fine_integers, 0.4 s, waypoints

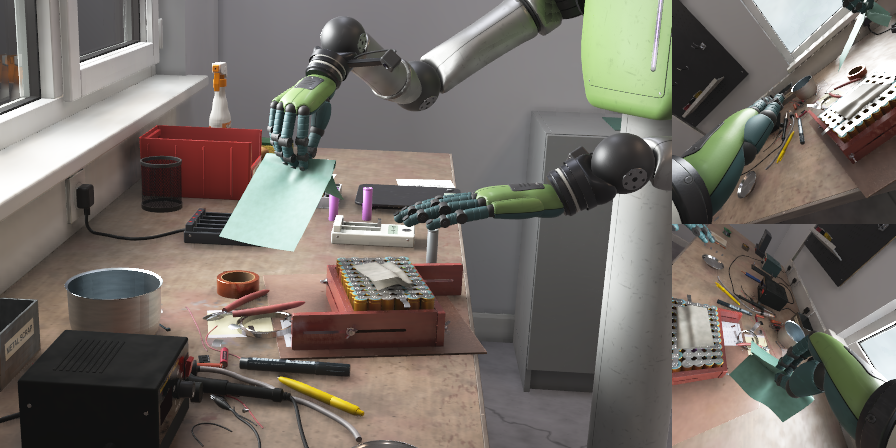R 700 -84 201, 15 7 -99, 87 47 17, 0, tips 15 40 124, 21 52 125, 5 53 124, -13 49 121, -28 50 109. L 672 298 145, 36 -20 -91, -78 47 -41, 30, tips 55 -104 75, 27 -143 97, 4 -154 102, -17 -145 97, -40 -123 85. Camera 1429 1231 529, -50 -82 -27, -86 51 3
70045,-8427,20099,15617,26085,2104,0,1515,3963,12368,2127,5204,12516,450,5255,12417,-1268,4855,12141,-2787,4987,10933,67167,29844,14524,-14201,24985,-5252,2981,5542,-10366,7452,2674,-14342,9673,448,-15351,10196,-1733,-14485,9707,-4003,-12316,8503

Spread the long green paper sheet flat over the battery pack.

67427,-1066,21099,11958,28170,2367,0,1563,4496,12187,2093,4896,12386,443,5301,12422,-1262,4821,12125,-2766,5063,10931,67142,29889,14543,-14381,24876,-5358,2947,5507,-10393,7445,2717,-14312,9716,427,-15295,10180,-1720,-14488,9789,-3948,-12261,8525
